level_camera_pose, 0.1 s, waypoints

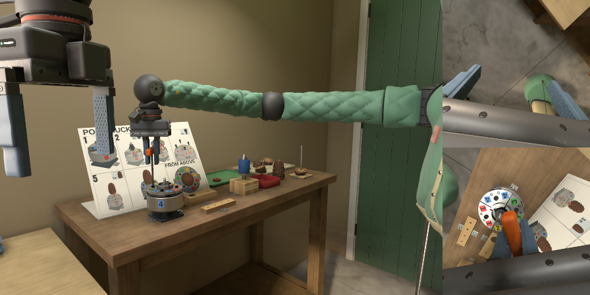R -208 175 879, -1 100 0, -100 -1 4, 15. L -169 55 326, 0 100 0, 30 0 95, 110. Base. Camera 350, 0 16 99, 100 1 0
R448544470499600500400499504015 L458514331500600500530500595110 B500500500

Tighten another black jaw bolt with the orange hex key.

R448542470500600500402500519006
